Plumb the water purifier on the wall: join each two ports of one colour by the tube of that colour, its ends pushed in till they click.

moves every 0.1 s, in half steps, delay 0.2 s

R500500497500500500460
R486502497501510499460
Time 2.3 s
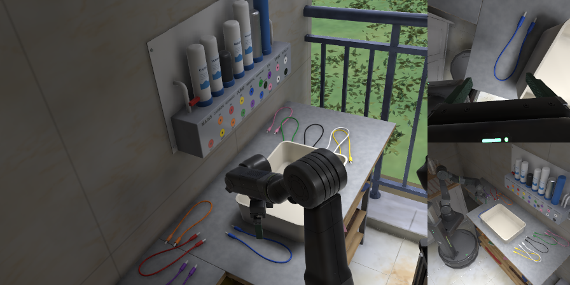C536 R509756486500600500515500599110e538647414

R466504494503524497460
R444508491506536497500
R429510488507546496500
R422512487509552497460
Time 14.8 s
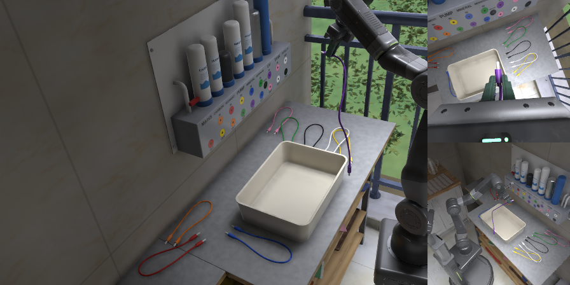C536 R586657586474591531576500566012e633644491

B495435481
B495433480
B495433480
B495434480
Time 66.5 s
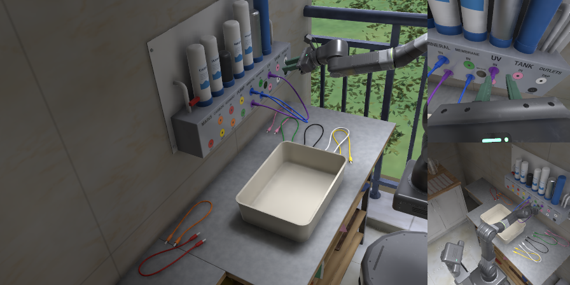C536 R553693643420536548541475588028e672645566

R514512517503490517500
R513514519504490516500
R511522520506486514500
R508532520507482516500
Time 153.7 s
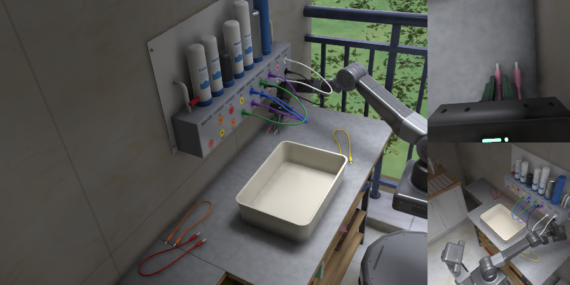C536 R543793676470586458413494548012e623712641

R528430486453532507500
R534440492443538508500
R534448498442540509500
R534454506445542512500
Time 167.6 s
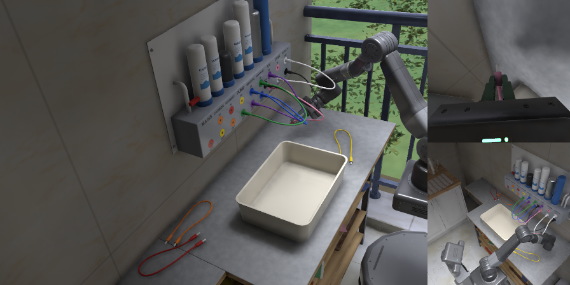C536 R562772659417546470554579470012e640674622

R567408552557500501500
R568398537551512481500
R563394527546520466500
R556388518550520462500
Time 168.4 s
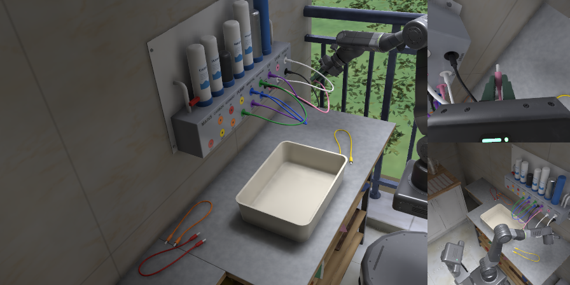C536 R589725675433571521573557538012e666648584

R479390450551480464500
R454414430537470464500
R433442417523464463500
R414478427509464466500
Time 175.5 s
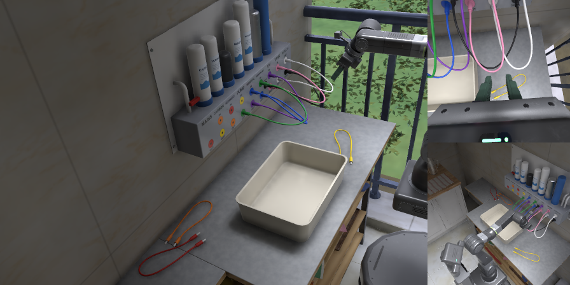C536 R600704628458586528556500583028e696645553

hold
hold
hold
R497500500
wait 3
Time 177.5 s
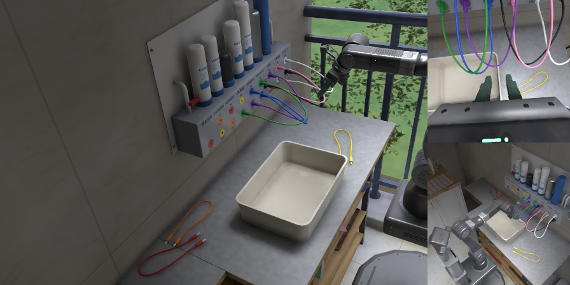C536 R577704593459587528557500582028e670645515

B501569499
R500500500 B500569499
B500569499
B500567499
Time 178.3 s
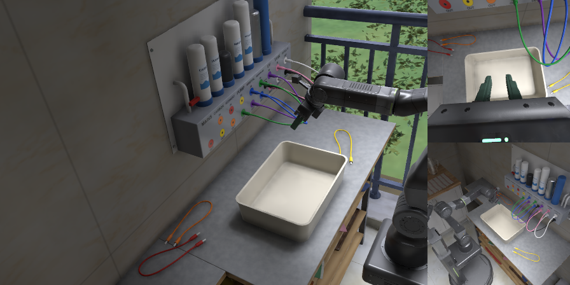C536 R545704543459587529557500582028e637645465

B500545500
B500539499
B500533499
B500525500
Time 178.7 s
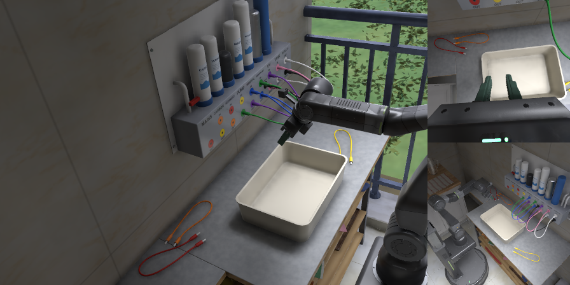C536 R532704525459587529557500582028e626645448

B500517500
B500509500
hold
hold
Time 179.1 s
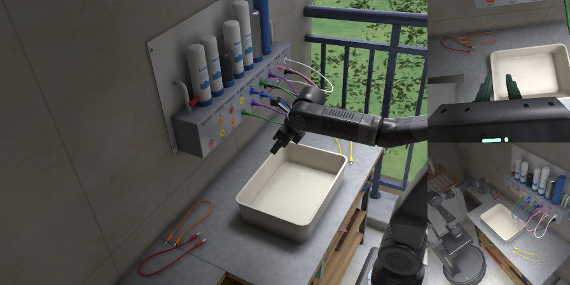C536 R527704517459587529558500582028e621645441

R520516520501490499500
R539534537501480496500
R553546551503472494500
R562552557503468494500
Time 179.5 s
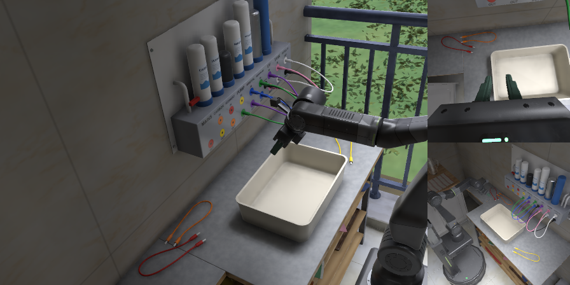C536 R530706520458587527553499585028e620645440

R566556561503466494500
R567556563506464494500
R567554563507464496500
R567554563509464497500
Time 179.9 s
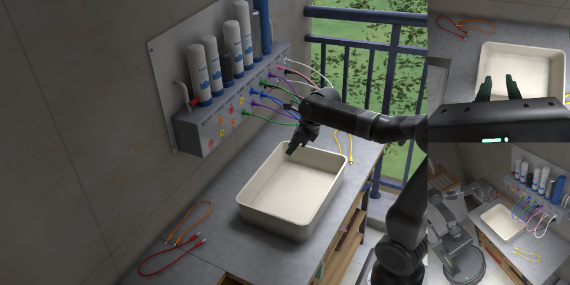C536 R544718532456588518531496595028e612644444

R570554566511460497500
R570554569516458499500
R570554571517458500500
R573556571516456502500
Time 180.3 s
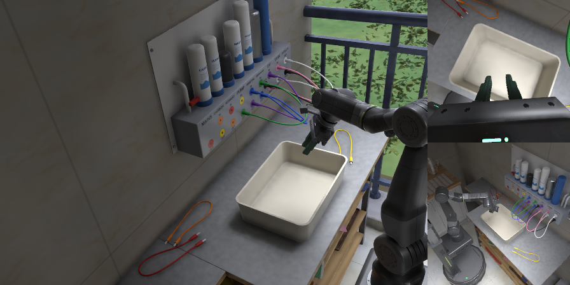C536 R559730547453587511502488599028e605644458

R573556574517454506500
R571558578518454510500
R569556581521456516500
R567552583521456521500
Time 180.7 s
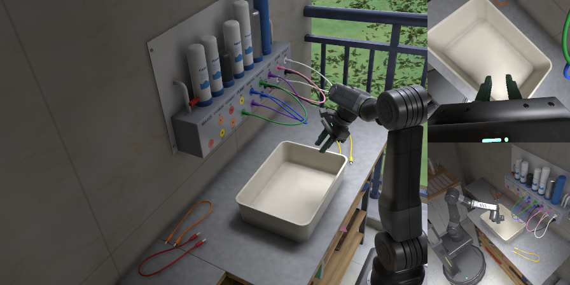C536 R575743563447584505470476592028e605649482

R568550584520456523500
R568552584520456523500
R567556580517456514500
R567562574511454503500
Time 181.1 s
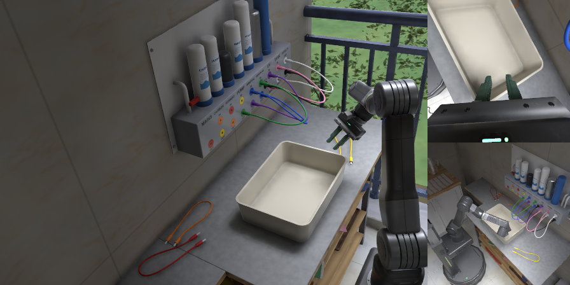C536 R591755582434575496447456573028e614663510

R563568567503452486500
R560570561496454473500
R555564556493458462500
R550556549491464456500
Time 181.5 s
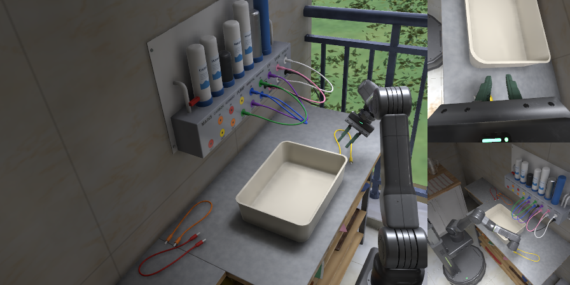C536 R606769599440577477424455547028e618686533

R539542540492474455500
R529532533495482458500
R517522520496486465500
R508518511497492475500
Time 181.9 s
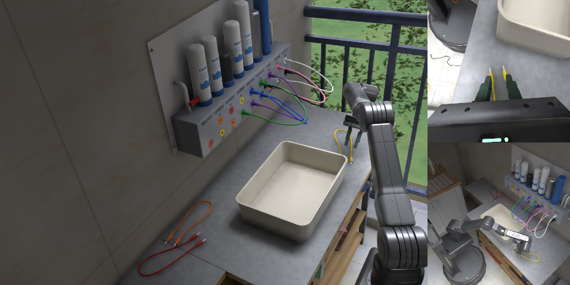C536 R616781609474588460405484528028e612705546

R504510504500496486500
hold
hold
hold
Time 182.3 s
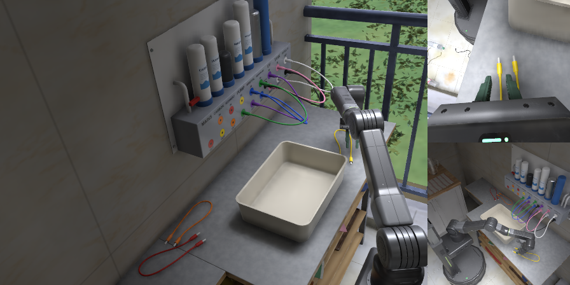C536 R618785612490590457403500523028e609710548

hold
hold
R500496497
R500496494
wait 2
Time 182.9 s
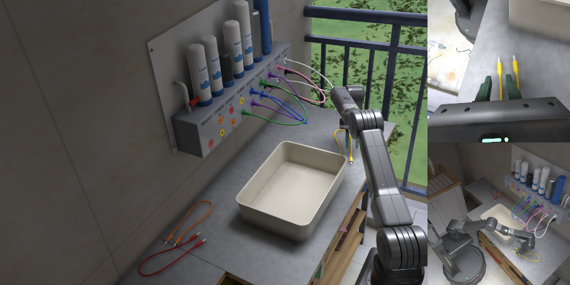C536 R618784612490590457403500523028e608709548

hold
R494522486503502500500
R489546477
R490546476503500500500
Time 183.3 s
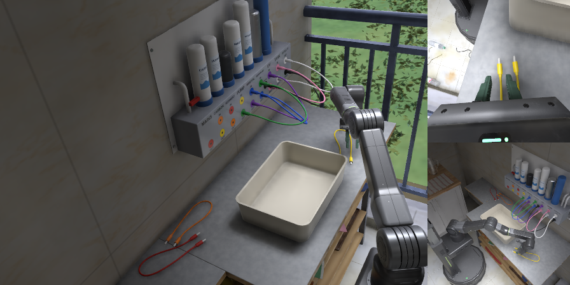C536 R618785611490590458403500523028e608708547

R496536482
R499524484
R499516490
R499508493
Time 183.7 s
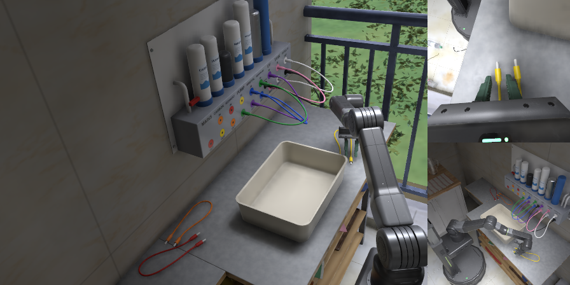C536 R616795607490591459403500523028e607706546

hold
hold
R501498499
hold
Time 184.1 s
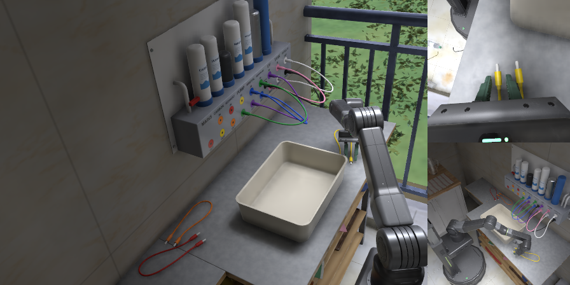C536 R616797606490591459403500523028e607706546

hold
R500498497500500500472
hold
hold
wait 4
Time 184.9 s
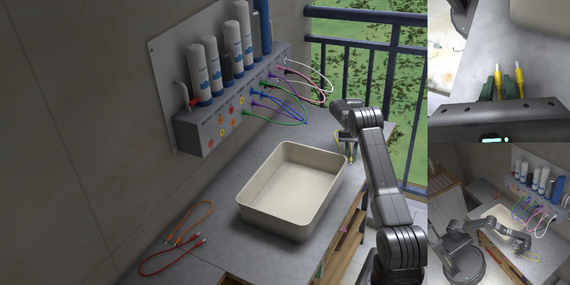C536 R616797606490591459403500523013e607706546

hold
R499468499503502500500
R497432500504502501500
R490402498508504503500
R483386497514510506500
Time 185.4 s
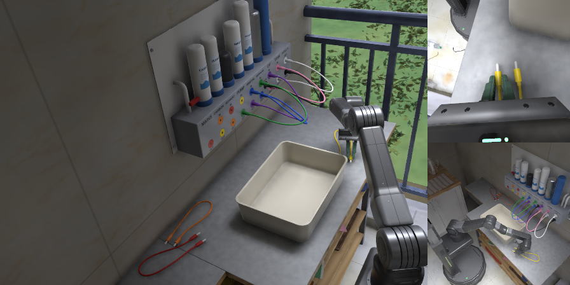C536 R616790606489591461403499524012e607702544

R472376494521516504500
R465376490527522502500
R459378487528528492500
R461378485528534480500
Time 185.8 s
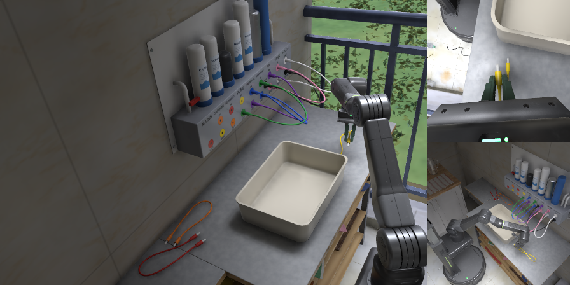C536 R610764606483596476407492535012e606682531

R461380485530536471500
R463380483530538465500
R463380483531540466500
R465378481536540468500
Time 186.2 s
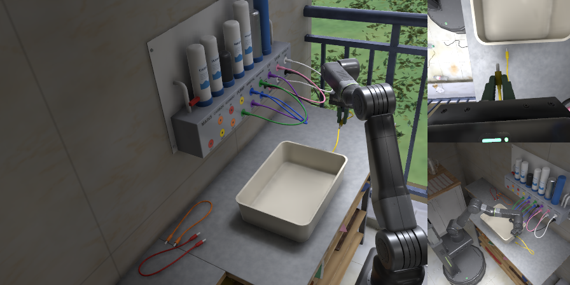C536 R601737603501600501419500558012e599664510

R466376483538540471500
R466376480540538472500
R465376478544536474500
R462376476547534476500
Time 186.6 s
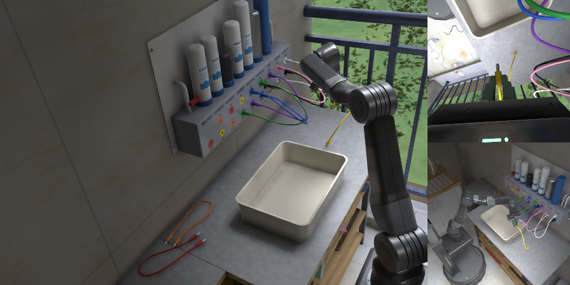C536 R593710599527593525440497580012e593656494

R455380468547532482500
R444390460548532489500
R430406448547530496500
R419424440544526505500
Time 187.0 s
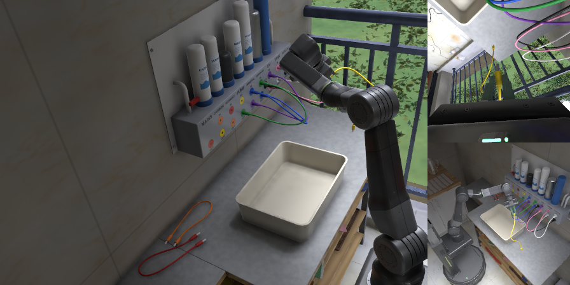C536 R583684593548575545459473587012e589651482

R407448434537520514500
R400472427529516524500
R395500427519514537500
R392524430511514548500
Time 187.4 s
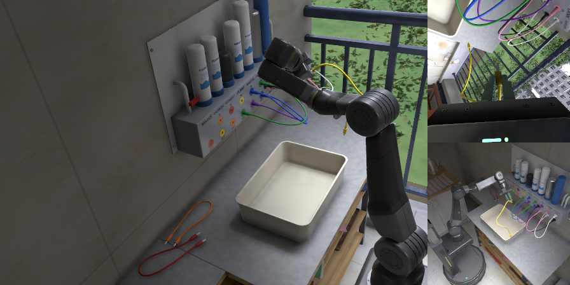C536 R562672579550565557478446581012e586649473

R390548437499514559500
R393564445488514568500
R400574452480514571500
R404578457474516570500
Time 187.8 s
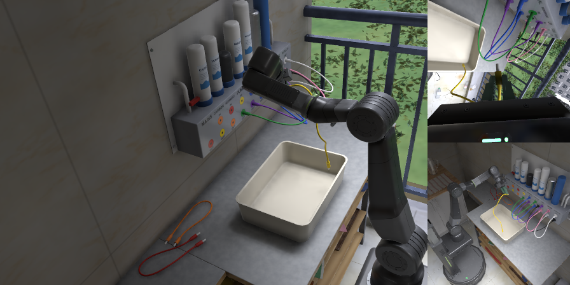C536 R538681565525580555512441580012e585648467

R406584458468516570500
R406590464465516568500
R410590476468516556500
R414584495473514546500
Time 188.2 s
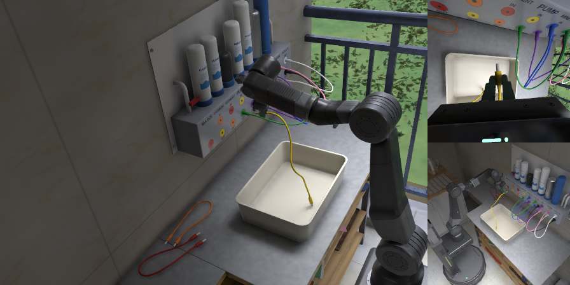C536 R517699556486592535545474585012e586648467

R425568512480510531500
R439550523489506517500
R453534524
R469522517499500504500
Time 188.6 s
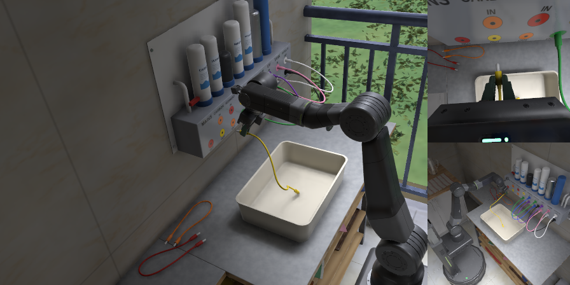C536 R500714558467591524555499583012e579651474

R486510508
hold
hold
hold
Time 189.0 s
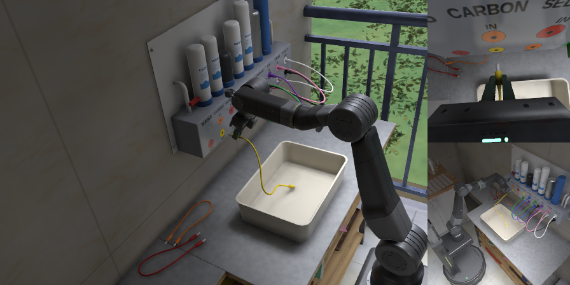C536 R496718561465591523556500583012e575653477

R501498499
hold
hold
hold
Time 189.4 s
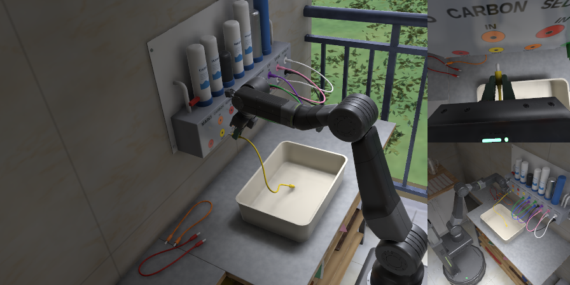C536 R496717561465591523556500583012e575653477

hold
R493500504500502500500
R482500510499502499500
R477500514
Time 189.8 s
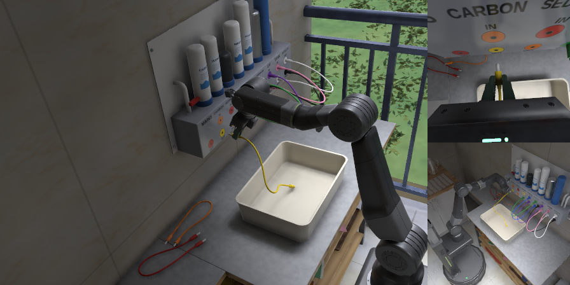C536 R495718561465591523556500583012e575654477

R479500513
R484498510
R487498507
R490498507501500501500
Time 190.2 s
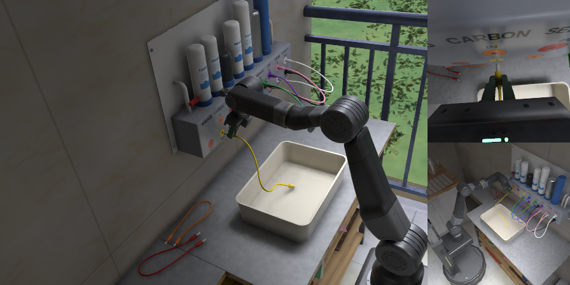C536 R490718564466591523556500583012e570657481

R490498507
R490498507
R487498507
R487498507
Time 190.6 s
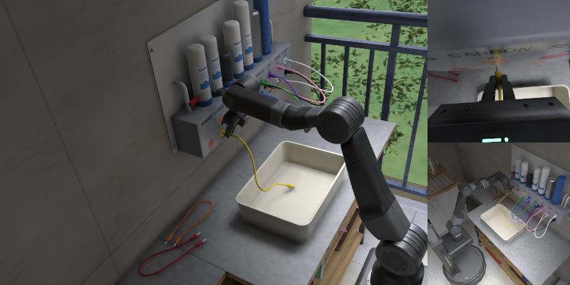C536 R488718566466591522556500583012e568658482

R493498504503500503500
hold
hold
R493498504
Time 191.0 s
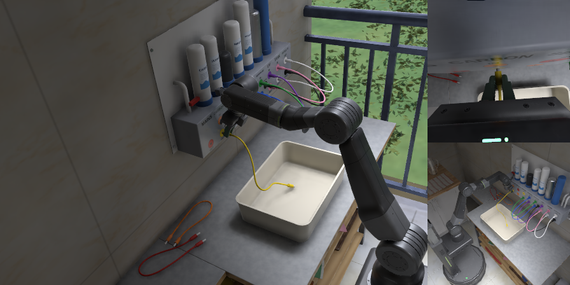C536 R487718566466591523556500583012e567659483

R486498508503500503500
R477498514506500506500
R470498518506500509500
R464496521507500510500
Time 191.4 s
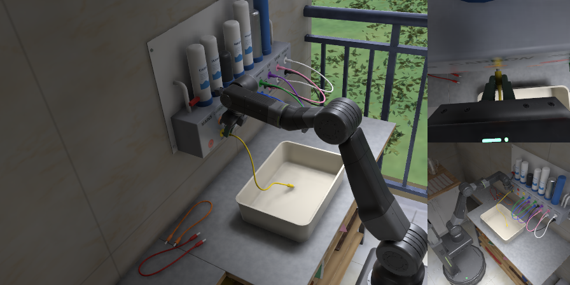C536 R487718566466591523556500583012e566659483

R469496519
hold
hold
hold
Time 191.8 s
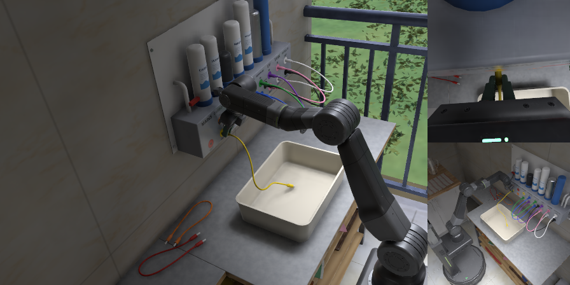C536 R486718567466591523556500583012e565660484

R489496508503500506500
R501498499501500501500
R506498497
R506498494
